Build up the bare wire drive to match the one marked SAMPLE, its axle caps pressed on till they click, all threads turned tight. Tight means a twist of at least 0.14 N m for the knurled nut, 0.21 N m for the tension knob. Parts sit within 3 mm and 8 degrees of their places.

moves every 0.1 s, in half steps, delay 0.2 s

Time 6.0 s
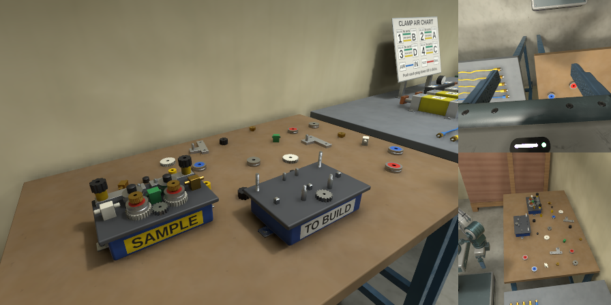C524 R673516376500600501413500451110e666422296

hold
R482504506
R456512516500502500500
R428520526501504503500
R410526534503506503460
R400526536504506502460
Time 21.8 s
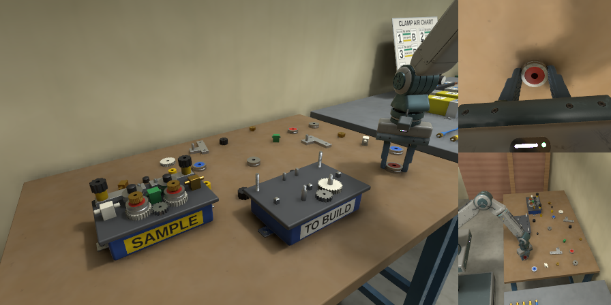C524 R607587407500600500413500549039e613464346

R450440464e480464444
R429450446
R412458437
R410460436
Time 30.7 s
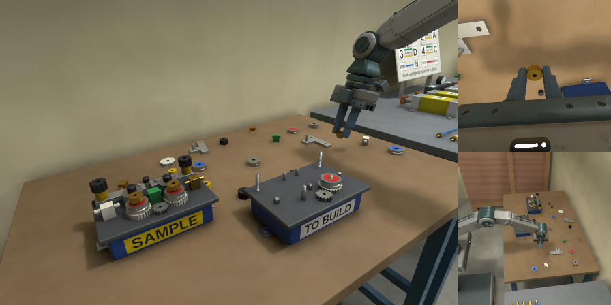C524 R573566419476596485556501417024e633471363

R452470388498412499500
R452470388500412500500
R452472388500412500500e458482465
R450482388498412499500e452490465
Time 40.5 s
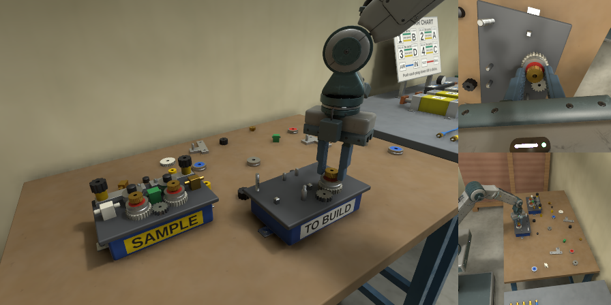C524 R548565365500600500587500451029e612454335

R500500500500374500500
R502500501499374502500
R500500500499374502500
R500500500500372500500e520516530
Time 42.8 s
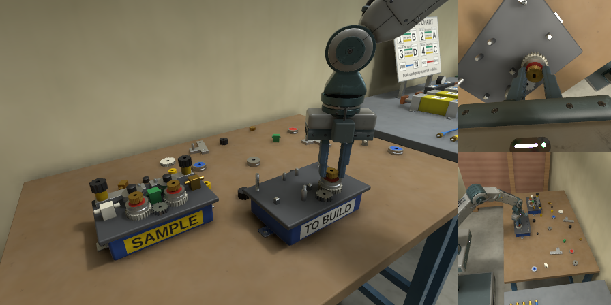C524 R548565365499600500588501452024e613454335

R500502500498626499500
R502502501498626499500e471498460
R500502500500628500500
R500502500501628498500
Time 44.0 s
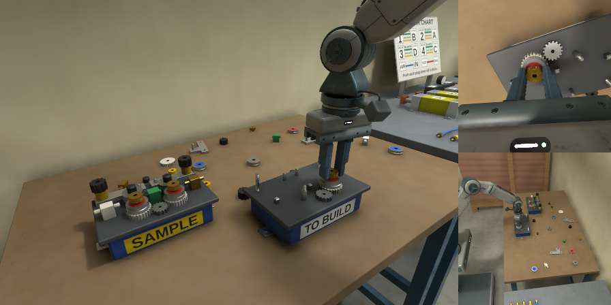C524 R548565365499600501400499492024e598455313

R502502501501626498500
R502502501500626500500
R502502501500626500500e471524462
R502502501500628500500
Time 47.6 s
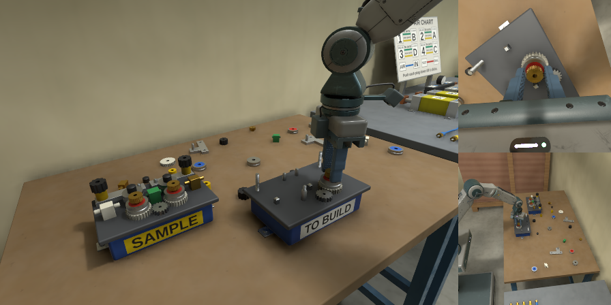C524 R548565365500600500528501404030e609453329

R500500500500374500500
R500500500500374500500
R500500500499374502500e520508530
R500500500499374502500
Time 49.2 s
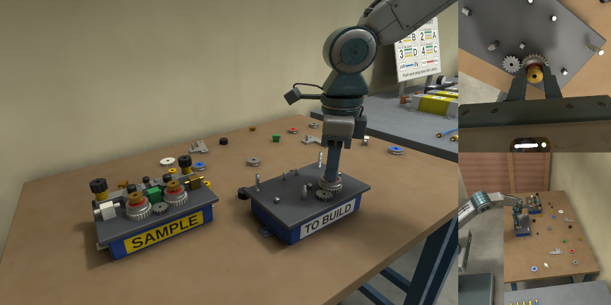C524 R548565365499600500539500592024e621460348

R500500500500598500500
R500500500501624498500
R500500500500624500500
R500500500500624500500
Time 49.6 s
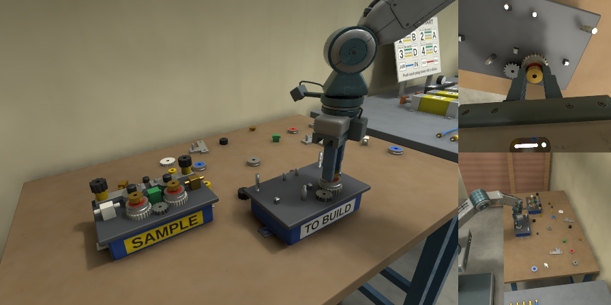C524 R548565365499600500581500559024e618457344

R500500500500624500500
R500500500498624499500
R500500500498626499500
R500500500500626500500
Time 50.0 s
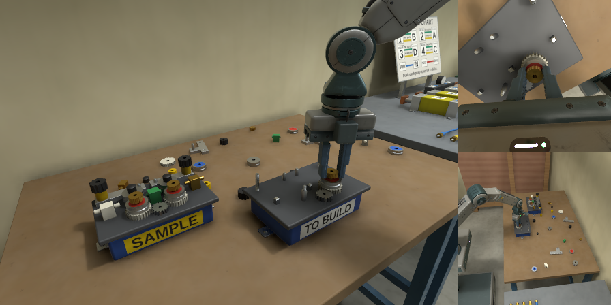C524 R548565365499600500597501475024e614455337

R500500500501626498500e472492458
R500500500501624498500
R500500500501624498500
R500500500500624500500
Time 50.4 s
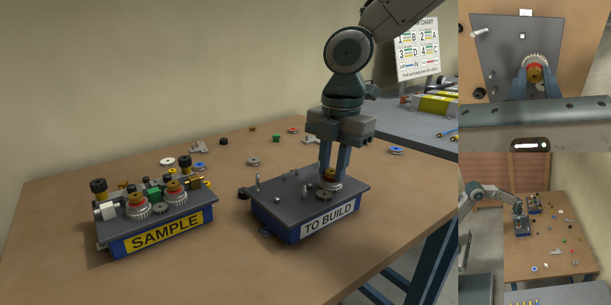C524 R548565365499600501542501409024e609453329

R500500500500624500500
R500500500500624500500
R500500500500626500500
R500500500500626500500
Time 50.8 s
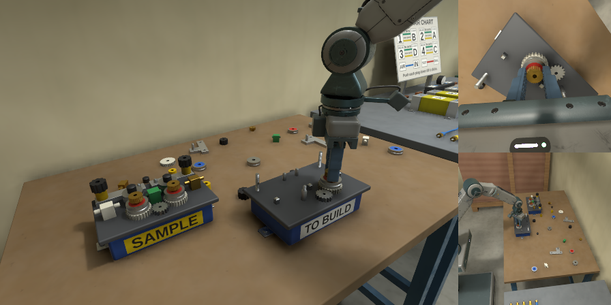C524 R548565365500600501458500409024e604453322

R500500500500626500500
R500500500500624500500e472510462
R500500500500624500500
R502500501500624500500
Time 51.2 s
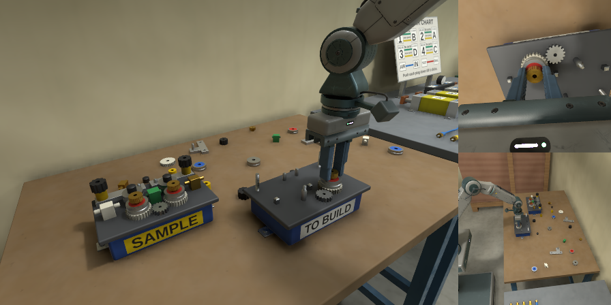C524 R548565365500600501403500475024e599454315

R502500501500626500500
R502500501500626500500
R502500501500624500500
R502500501500624500500
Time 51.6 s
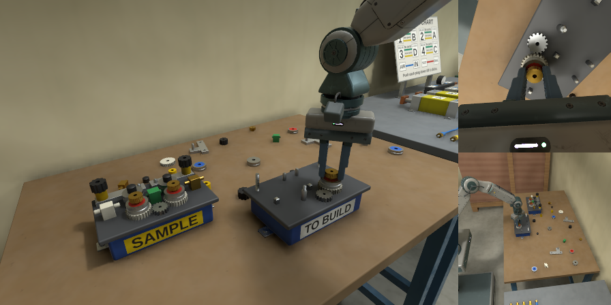C524 R548565365500600501419499559024e594457308

R502500501500626500500e472524462
R500502500500626500500
R500502500501618498500
R500502500501578498500
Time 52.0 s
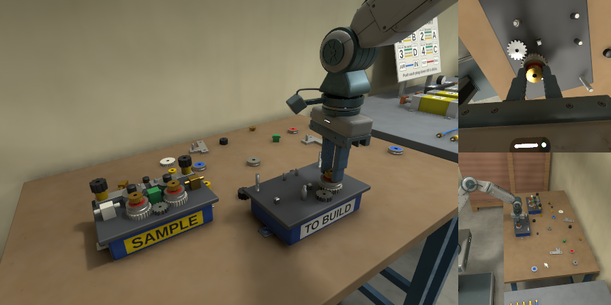C524 R548565365499600500493500600024e589461301

R500500500500532500500
hold
hold
R502500501500542500500
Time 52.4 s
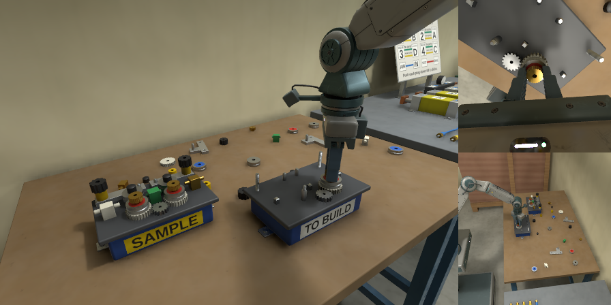C524 R548565365500600501528499596024e587463299

R502500501500578500500
R499500502500566500500
hold
R502500501500506500500
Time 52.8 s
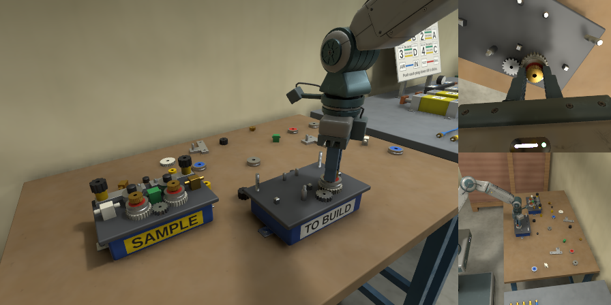C524 R548565365500600501559500580025e586465297

hold
R502500501500500500510
R502500501500500500505
R500500500
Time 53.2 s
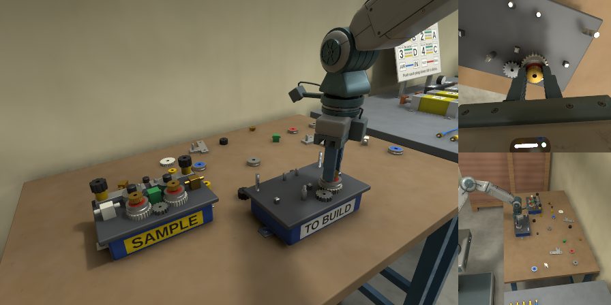C524 R548565365500600501561500579034e586465296

hold
hold
hold
R500470500
R503440508499494497500
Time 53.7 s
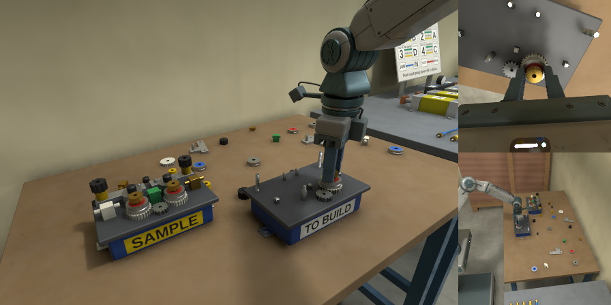C524 R548565365499600501561500579029e586465296

R511432541499466497500
R521450578498434495500
R527474605497414492500
R531492611497406492508e508524590
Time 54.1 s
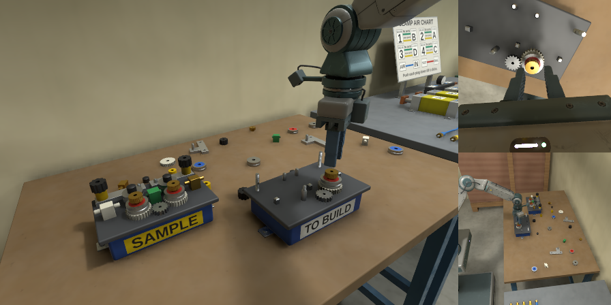C524 R550555370501600501549499587029e589461302

R531508611499404491500
R531520611501404492500
R531528613503404493500
R531532613503404493500
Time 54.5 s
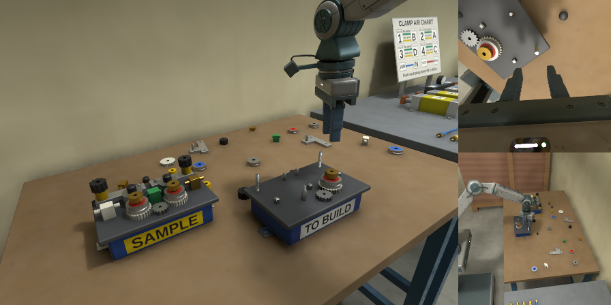C524 R556554393507600502485499599037e591467320

R529536612505404493500
R529536612507404494500
R531536613508404497500
R531536613508404497500
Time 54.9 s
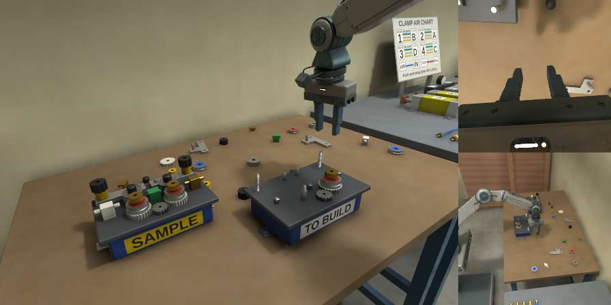C524 R562561415509599510426500568037e596475337

R531538613509404499500
R527538611511404500500
R527536607510408502500
R524536597507416503500
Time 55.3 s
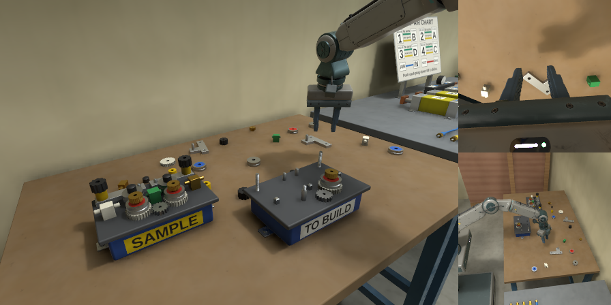C524 R569568438501598519400500507037e606484353

R519534569506442502500
R510532537504468502500
R500518511
R498508504501496503500
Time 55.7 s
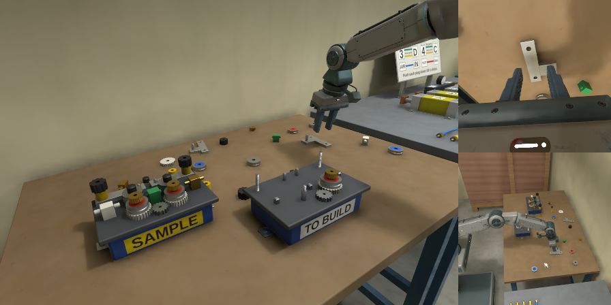C524 R574576455491597522409501458037e615497365

hold
hold
hold
hold
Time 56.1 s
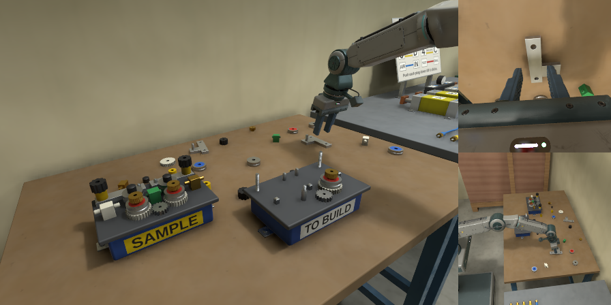C524 R574577456489597522411500455037e616498366

R501516498
R499534497501502498500
R498544499
R497536501
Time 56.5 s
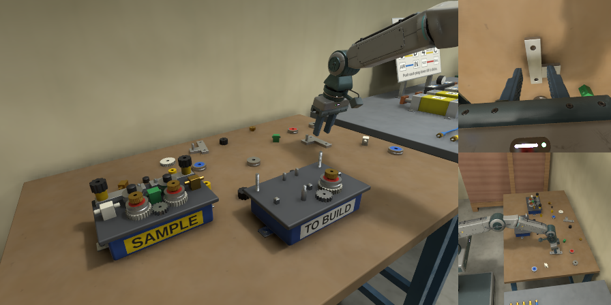C524 R574581456489597522411500455037e615500366

R502524501
R502512501
hold
R501502498
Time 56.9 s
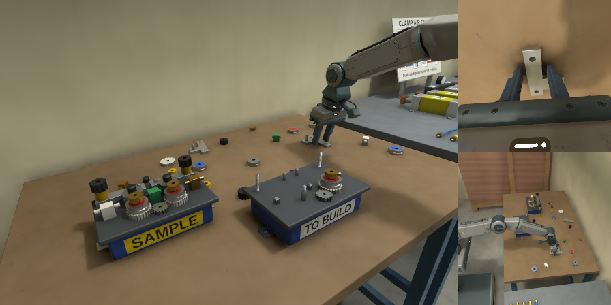C524 R574586456490597522410501456037e615503366

R501500498500500500463
hold
hold
hold
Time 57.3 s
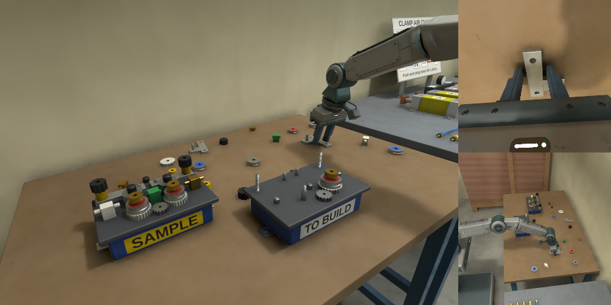C524 R574586456490597522410501456023e615503366

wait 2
R497474492500494500500
R490450476500484500500
R476434444500462500500
R466442412500442500500
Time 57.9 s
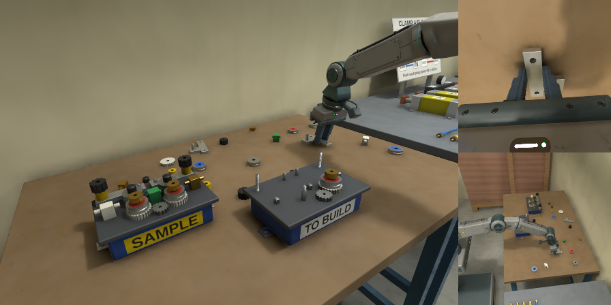C524 R573582454489597522413501451023e615497365

R458444393500430500500e502388455
R456446388498428499500e508404456
R456448388498428499500e512420462
R457450391498428499500e517432466
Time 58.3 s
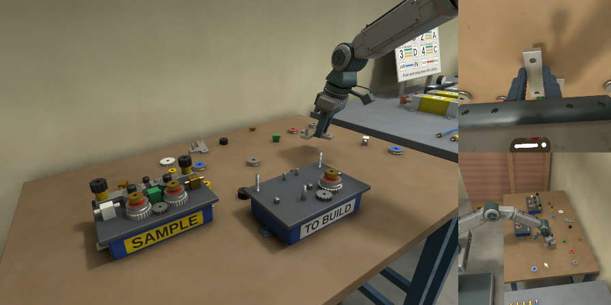C524 R565570434481597515442501418023e615475356

R457450391497426501500e517440466
R456452388497426501500e513448469
R456458388498426499500e510458472
R457468386500426500500e506468474
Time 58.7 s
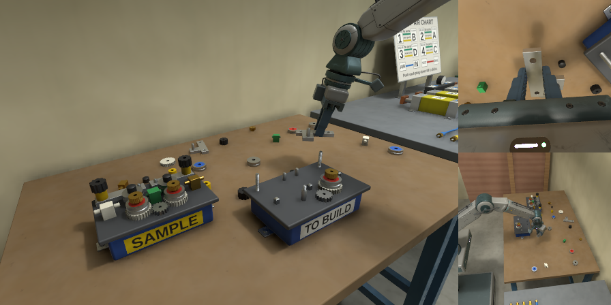C524 R556561412476597503490501400023e618462349

R457482391500428500500e500480478
R462496399498434499500e494490484
R473508430498454499500e490500493
R485518463497476501500e491506501
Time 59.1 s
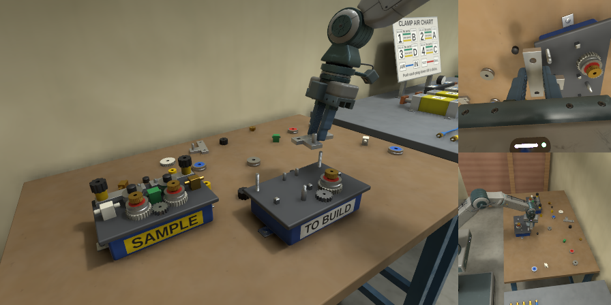C524 R547556390478597491539501408023e618457344

R496516490499492502500e497506503
R499506497
hold
R500498500500500500500
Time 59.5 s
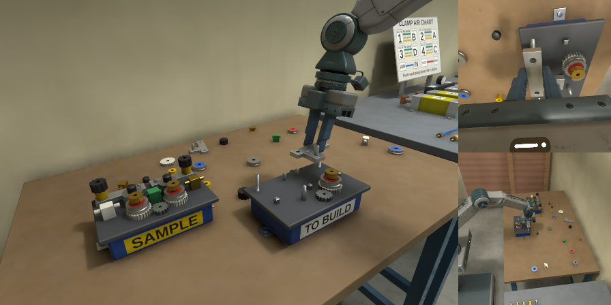C524 R545559385479597488550500413023e617458344

hold
R502508501
R502516501
R502524501
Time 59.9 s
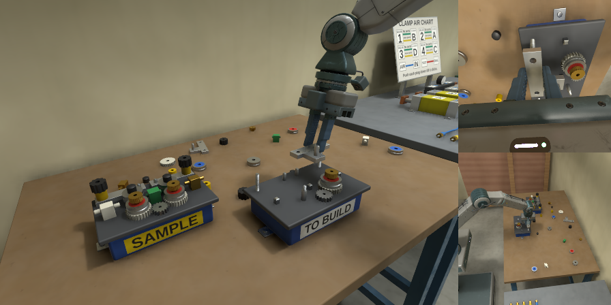C524 R545560385479597489550501413023e617459344

R500528500
R501534498
R500538500
R500536500
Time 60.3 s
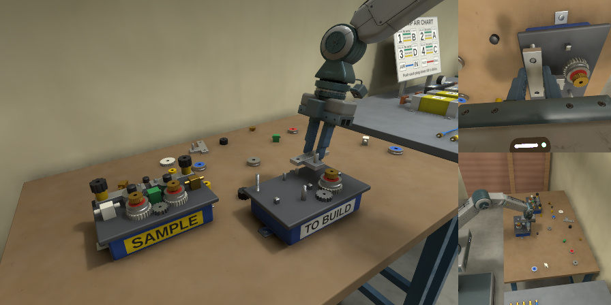C524 R545565385479597488550500413023e616461346

R500530500
R500516500
hold
hold
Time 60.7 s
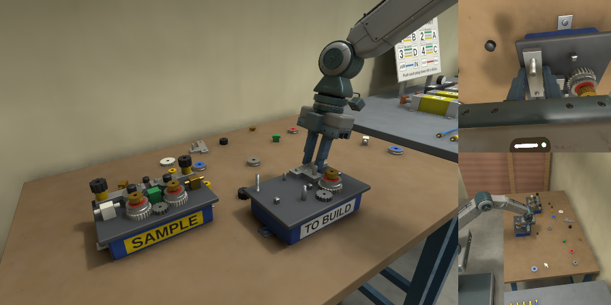C524 R545571385479597489550501413023e615464348

R501500498500500500510
R501500498500500500505
hold
hold
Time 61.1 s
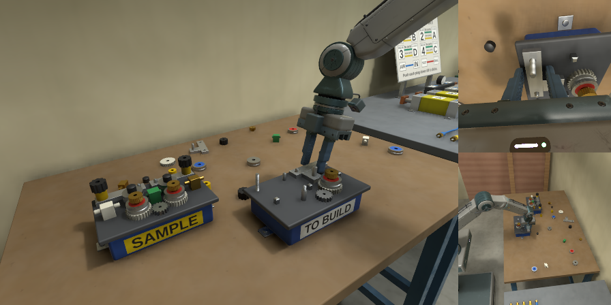C524 R545571385479597489550501413030e615464348

hold
R502500501
hold
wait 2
R500478500
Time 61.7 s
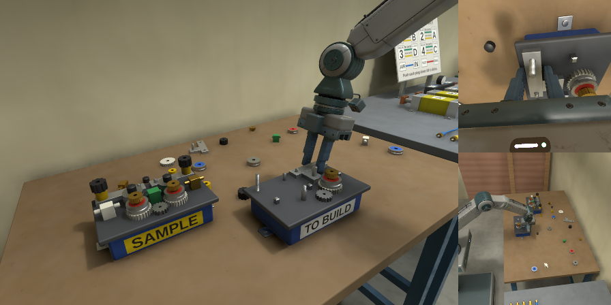C524 R545571385479597489550501413028e615464348

R500456500
R500438500
R500436500
R499448502
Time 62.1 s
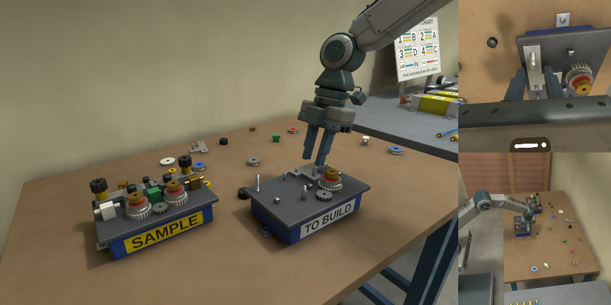C524 R545564385479597489549501413028e616460346

R500464500
hold
R500494500
hold
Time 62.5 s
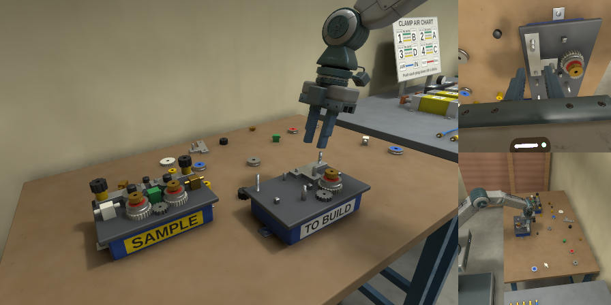C524 R545556385479597489550501413028e618457344

hold
R500496500
R500484500e498484499
R500470500e498470499
R500468500e497466501
R500480500e497480501
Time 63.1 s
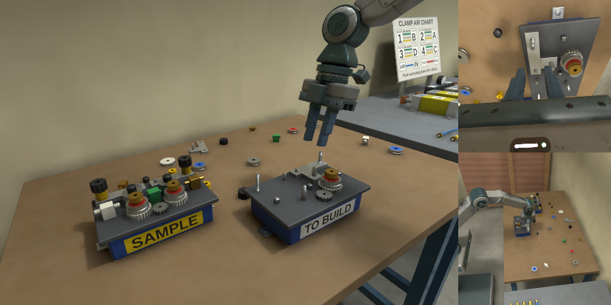C524 R545554385479597489550501413028e618454344

R500494500
hold
hold
hold
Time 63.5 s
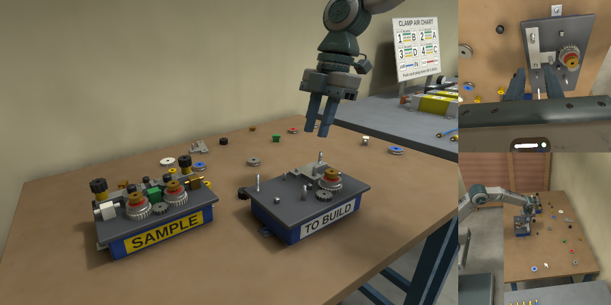C524 R545551385479597489550501413028e618451344

hold
B500500505
B500500519
B500500539
R497500497 B500500557
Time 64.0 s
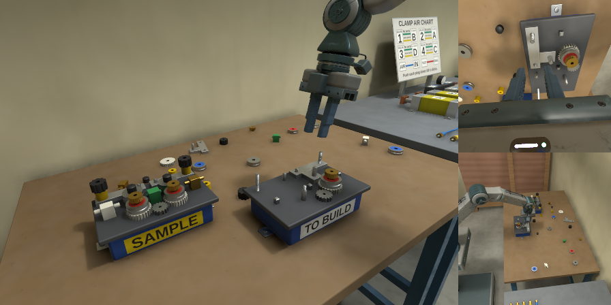C524 R543551383479597488551501414028e617451343

R496500494 B500500567
B500500567
B500500561
B500500547
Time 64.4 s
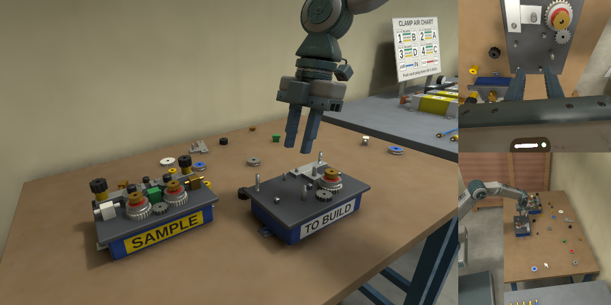C524 R526551359481597485565501424028e605451332

R501498503 B500500529
B502500512
R504500506 B508500506
B520500512
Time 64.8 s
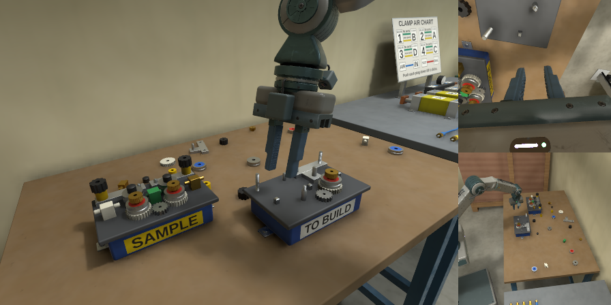C524 R518550344483597483572501431028e600451325

B532501522
R494502500 B544501531
R496502498 B553502537
R498500499 B561502542
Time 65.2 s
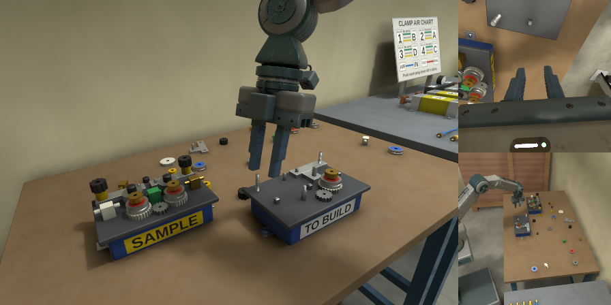C524 R506550344484597482576501434028e589451329

B566503547
B570503549
B571503550
B569503548
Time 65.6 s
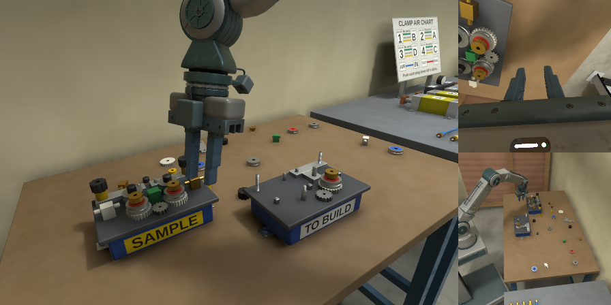C524 R479550339486597480583501445028e562451335

B565503546
B559503542
B552502536
B542502528
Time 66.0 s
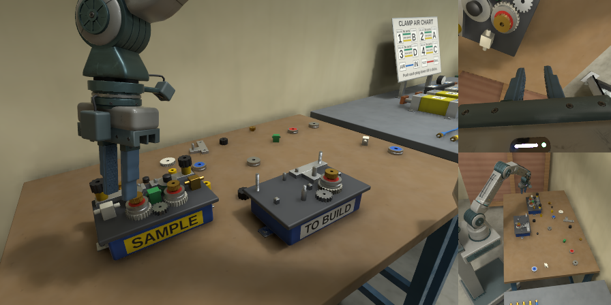C524 R451551330489597479590501456028e535451337

B531501520
B519501512
R504498502
R503498503
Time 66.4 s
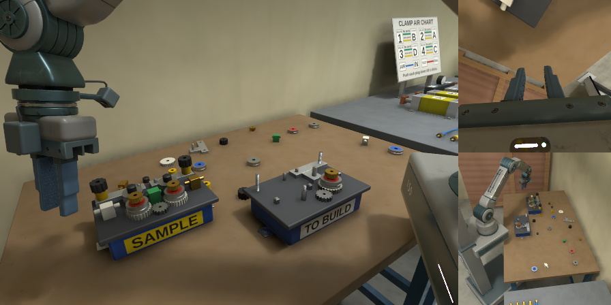C524 R437551324491597478593500462028e520451337

hold
hold
hold
hold
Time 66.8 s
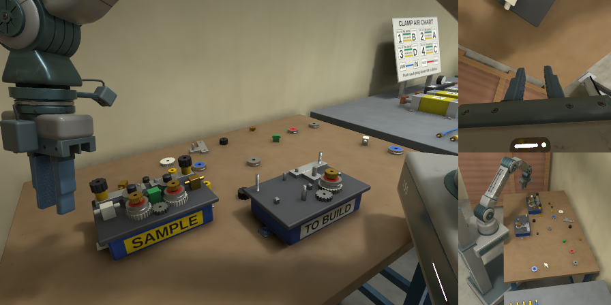C524 R437550325490597478593501462028e520451338

R507500529503504499500 B500500500
R512500559505508498500
R518500590506512496500
R520500602508514497507
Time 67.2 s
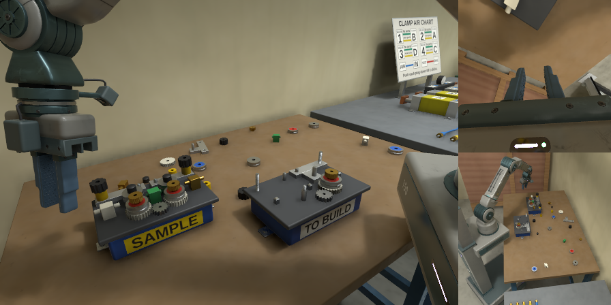C524 R439551331491598480592501460028e521451339

R521500609508514497500
R524500608508514497500
R523500610509514495500
R524500608509514495500
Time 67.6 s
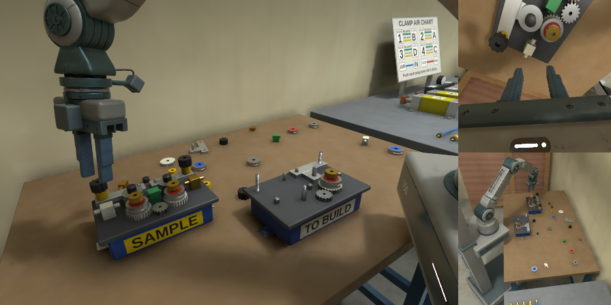C524 R443551352491599486587501451035e524450346

R521502609507514494500
R521502609507514494500
R522512607509514495500
R523522605509514495500
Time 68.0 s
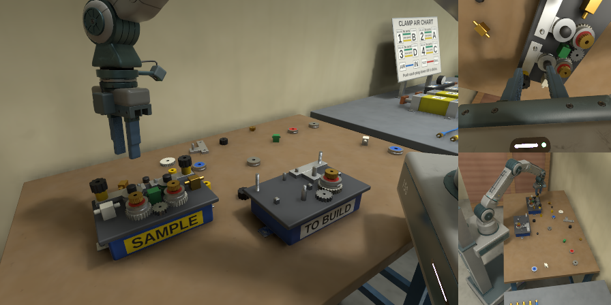C524 R448551374494599491582500443035e525452353

R522542598507514494500
R520558591506514496500
R516572581506512496500
R516576574506510496500
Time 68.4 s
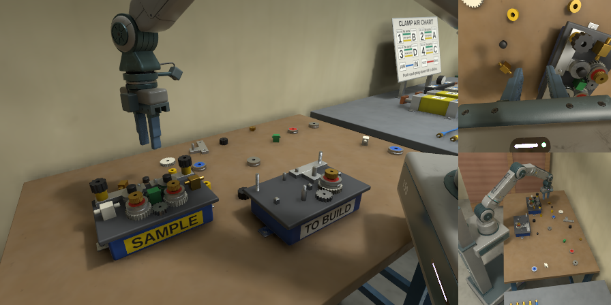C524 R453559394497600497576500435035e524458361

R514580569503508497500
R512580559503508497500
R508564538
R503544514
